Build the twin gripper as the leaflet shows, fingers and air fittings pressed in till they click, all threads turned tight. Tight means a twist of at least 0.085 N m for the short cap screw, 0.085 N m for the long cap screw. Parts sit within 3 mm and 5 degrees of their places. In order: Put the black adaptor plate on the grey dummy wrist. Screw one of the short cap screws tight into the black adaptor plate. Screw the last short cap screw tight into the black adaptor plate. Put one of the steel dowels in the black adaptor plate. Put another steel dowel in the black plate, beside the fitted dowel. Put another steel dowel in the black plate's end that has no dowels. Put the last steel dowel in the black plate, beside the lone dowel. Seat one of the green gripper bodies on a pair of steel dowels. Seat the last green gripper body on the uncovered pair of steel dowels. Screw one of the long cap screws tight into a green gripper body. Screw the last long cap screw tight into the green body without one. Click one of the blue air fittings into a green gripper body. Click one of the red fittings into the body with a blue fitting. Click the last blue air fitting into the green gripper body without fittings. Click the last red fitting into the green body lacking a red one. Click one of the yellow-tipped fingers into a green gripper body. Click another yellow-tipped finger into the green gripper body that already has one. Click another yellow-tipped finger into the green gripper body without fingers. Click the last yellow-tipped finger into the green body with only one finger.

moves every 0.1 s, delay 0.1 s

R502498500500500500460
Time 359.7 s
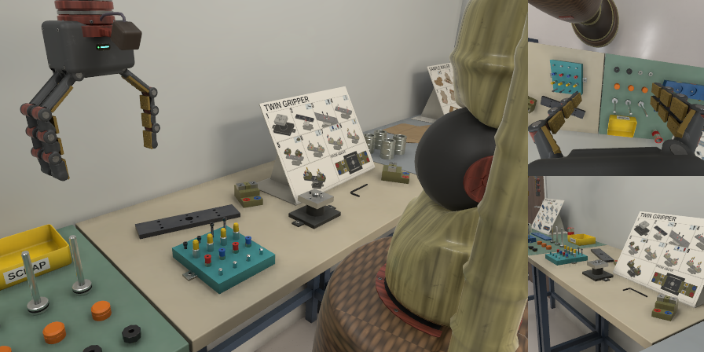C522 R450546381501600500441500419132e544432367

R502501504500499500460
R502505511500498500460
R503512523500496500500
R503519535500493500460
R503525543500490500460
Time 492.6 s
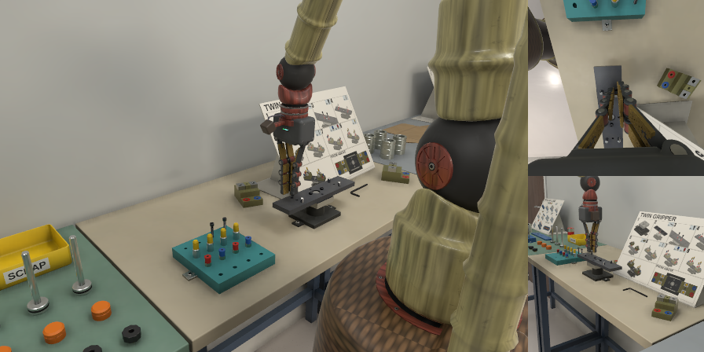C522 R520598478500600500431500572006e546450414

hold
hold
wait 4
R500500500
R500502500
R501503499
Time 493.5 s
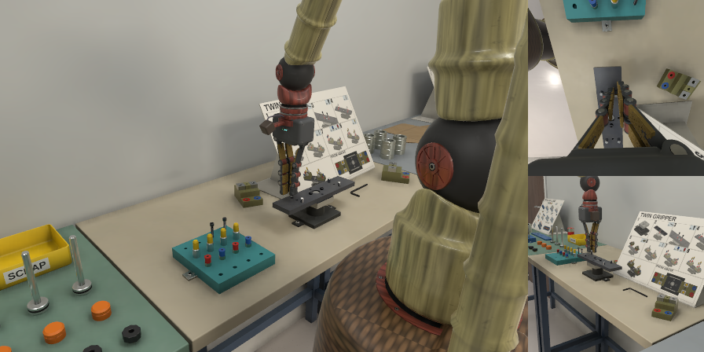C522 R520599478500600500431500572006e545450415

R501503499
R500503498
R500503498
R500504498
hold
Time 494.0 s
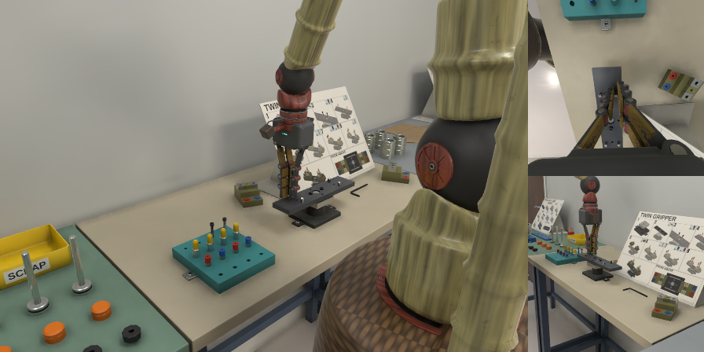C522 R519601478500600500431500572006e545451416

R500498499
hold
hold
R501498498
hold
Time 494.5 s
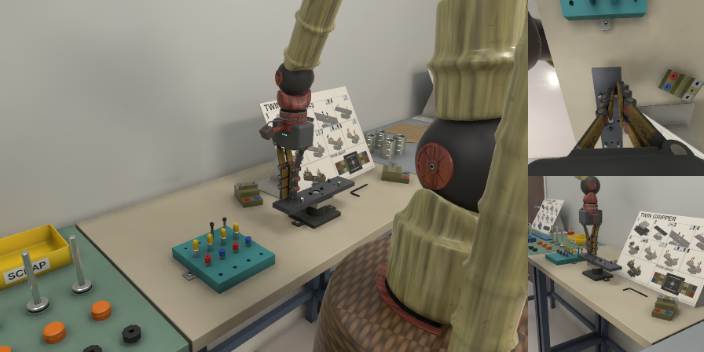C522 R520601478500600500431500572006e545451416

hold
R500498498500500500510
R501498498
hold
hold
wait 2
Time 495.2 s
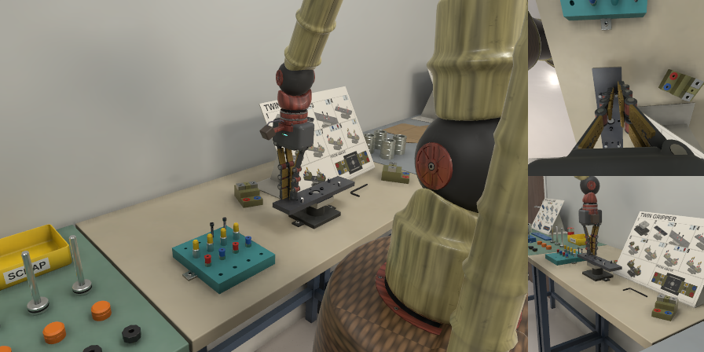C522 R520601478500600500431500572017e545451416

hold
hold
R499490500
R498481501500499500540
R494476507501496500540
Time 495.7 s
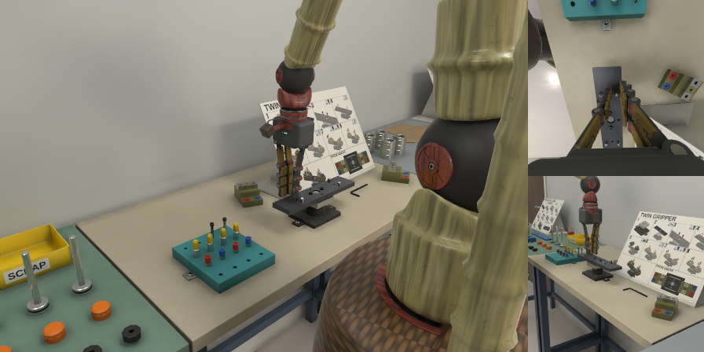C522 R519596479500600500430500571016e545450414

R489479514500490500540
R480488525500478500540
R472499533500466499540
R468506539500457499540
R467506541500453500540
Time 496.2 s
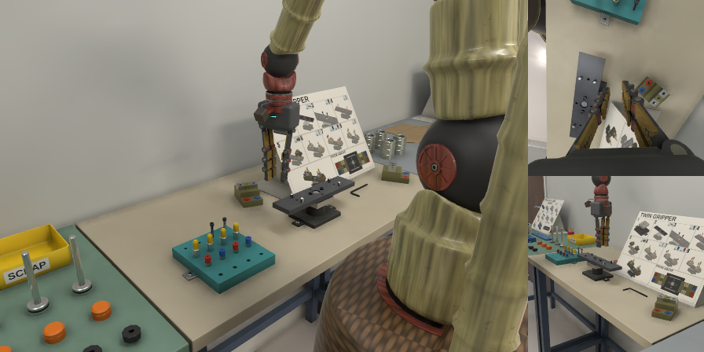C522 R508594493501600500405501532033e540454422

R469506539501454501540
R471505536501458501534
R475506530501468500500
R480508524501478500500
R488513515502488501500
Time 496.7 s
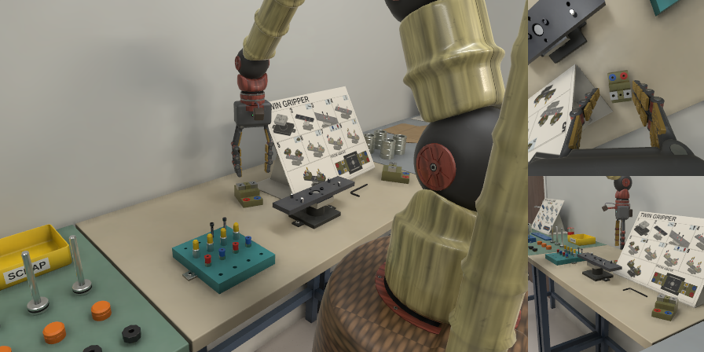C522 R493599513501600499407500464076e531467436

R495516506
R500512500
hold
R500499498
R500498498500500500500
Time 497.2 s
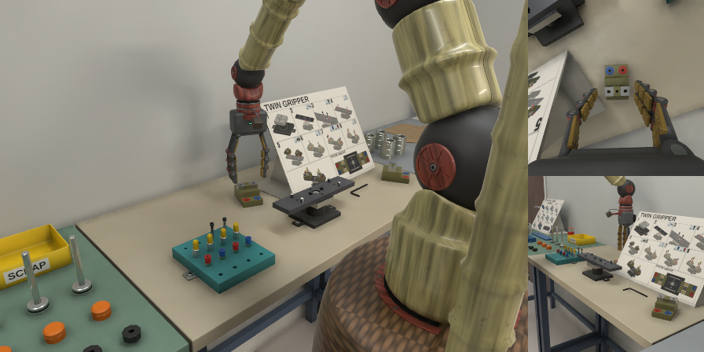C522 R492604514500600501407500463076e529471438

hold
hold
hold
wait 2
R500505496
R500512495
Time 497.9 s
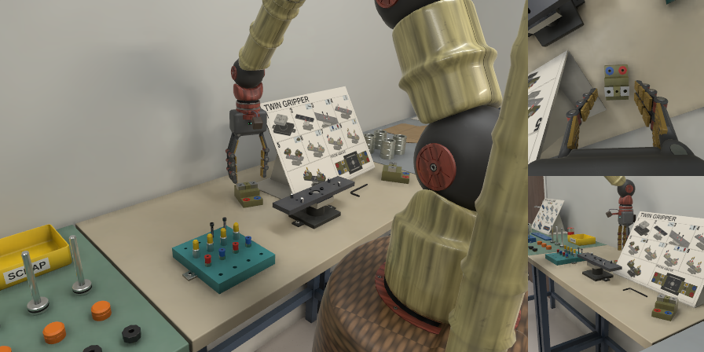C522 R492606513500600500407500463076e529471438

R501519495
R500520497
R500520498
R500516499
R501510498
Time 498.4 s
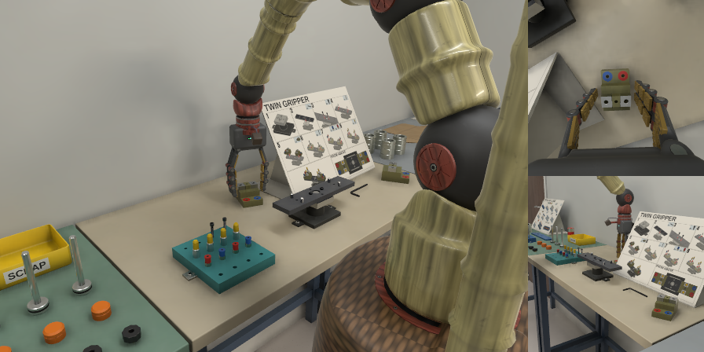C522 R492616513500600500407500463076e527477441

hold
hold
hold
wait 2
R500498499500500500460
R500498499500500500460
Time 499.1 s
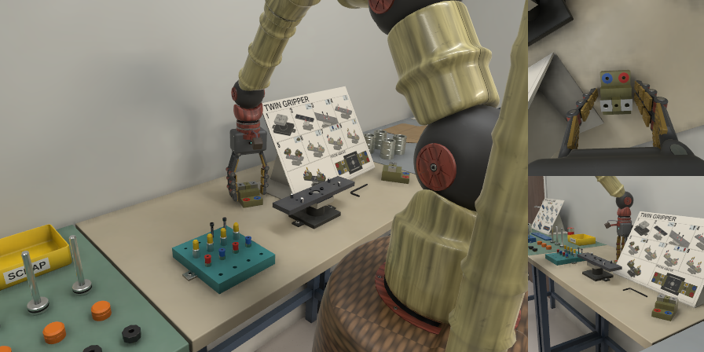C522 R492617512500600500407500463076e527477442

R500498499500500500460
hold
hold
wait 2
R501498498500500500460
R501498498500500500460
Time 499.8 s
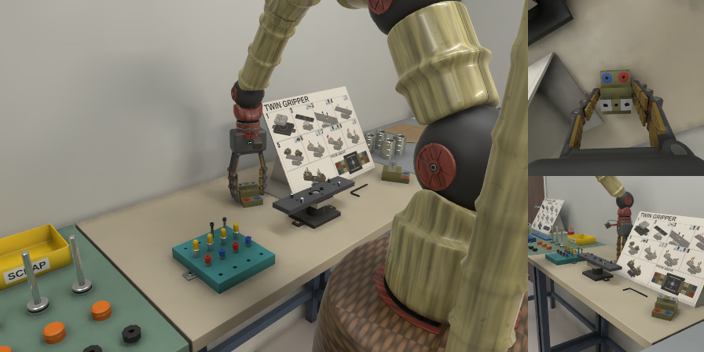C522 R492617512500600500407500463058e527477442

R500498499500500500490
R500498499500500500490
R500498499500500500490
hold
hold
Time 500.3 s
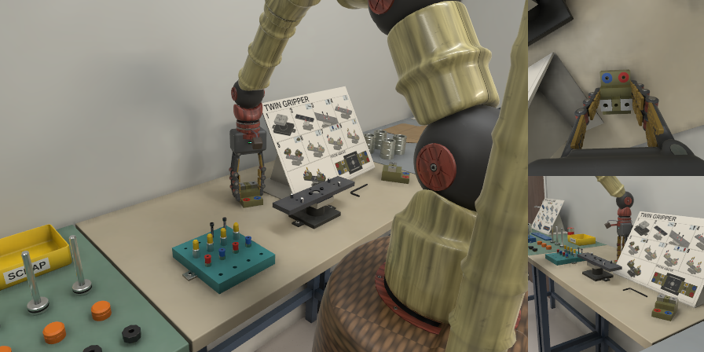C522 R492616512500600500407500463057e527477442

hold
hold
R501491498
R503483496500501500500
R508476489501506500500
R514472480500512500500
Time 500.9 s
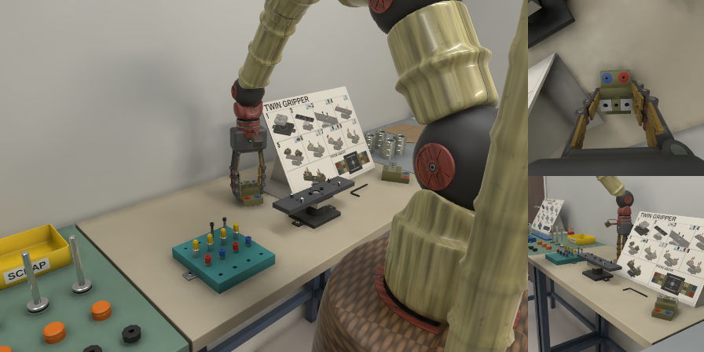C522 R493612511500600500406500467057e529473439

R520471471500520500500
R524471469500527500500
R525474467499530500500
R524475469499531500500
R522475470499532500500
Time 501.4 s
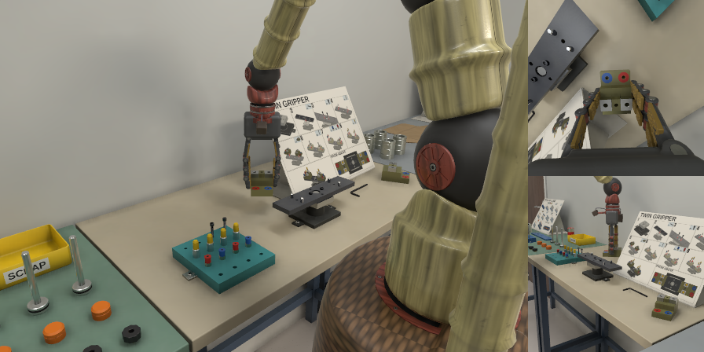C522 R505599495500600501401500513057e538458425

R522475470499532500500
R523475469499532500500
R524475469500531500500
R522479471500526499500
R519487475499520499500
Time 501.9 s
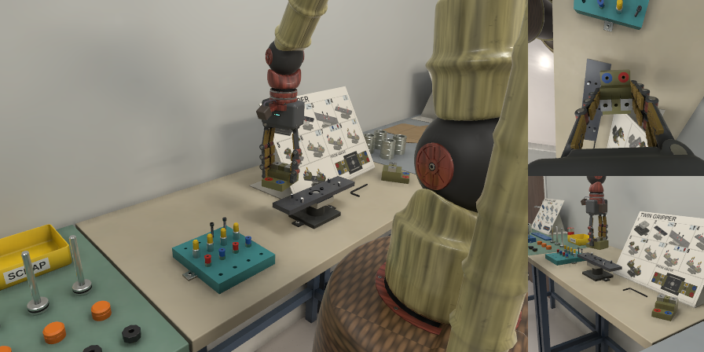C522 R517588479499600501423499564057e547446409

R513501482499513500500
R508512489499506500500
R504516494
R502514497
R501507498
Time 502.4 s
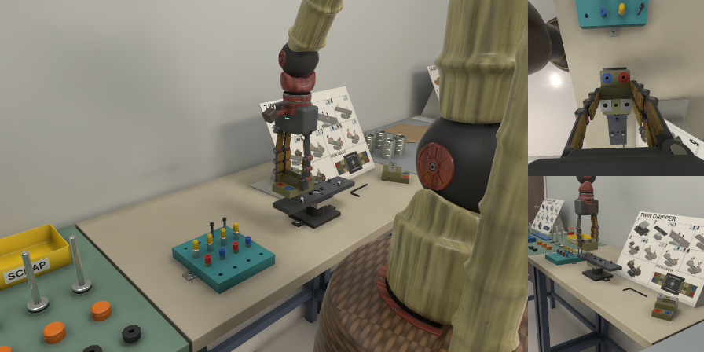C522 R521594474500600499431500572057e547447409

hold
R501497498
hold
hold
hold
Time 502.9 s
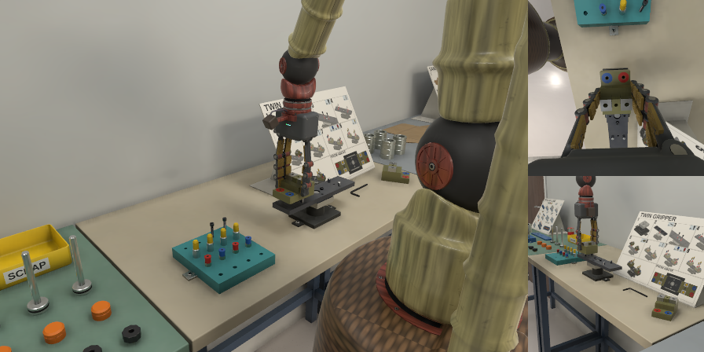C522 R521594474500600500431500572057e547447409

hold
hold
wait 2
R500499498501500500500
R500501498
R501502498
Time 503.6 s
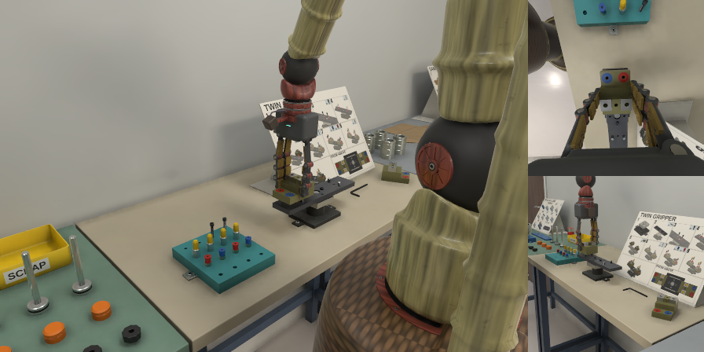C522 R521595474500600500431500572057e547447409

R501502499
R500502499
R500502499
R500502499
R500502499
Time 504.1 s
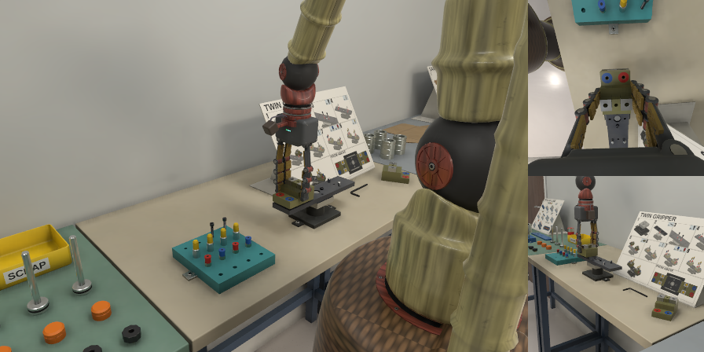C522 R521598474500600500431500572057e547448411

R500501499
R500501499
hold
hold
R501500498501500500515
R501498498
